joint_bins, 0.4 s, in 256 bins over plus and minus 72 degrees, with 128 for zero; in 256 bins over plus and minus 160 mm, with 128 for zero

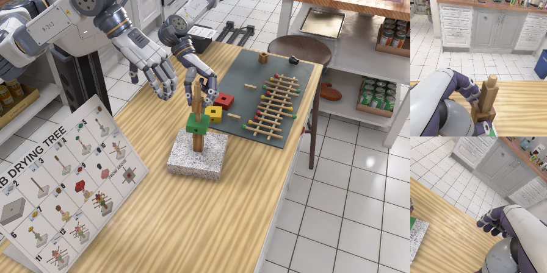R joints 101 33 -63 67 76 -89 14, 680 -207 380, -1 0 -100, 95 32 -1, 80, tips 15 -1 124, 21 95 125, 4 94 125, -12 95 122, -28 94 107. L joints 97 19 -95 93 44 -66 132, 673 -51 230, 37 -58 -73, -86 -51 -2, 24, tips 15 -27 124, 23 -66 125, 7 -65 125, -10 -43 56, -22 -42 51. Torso joints 694. Base. Camera 1229 -622 882, -48 52 -70, 73 68 1

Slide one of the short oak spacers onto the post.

128 128 128 128 128 128 128 214 128 128 128 128 128 128 128 128 128 128 128 128 128 128 128 122 128 126 128 121 130 131 24 128 128 128 128 128 128 128 128 128 128 128 128 128 128 128 128 128 128 128
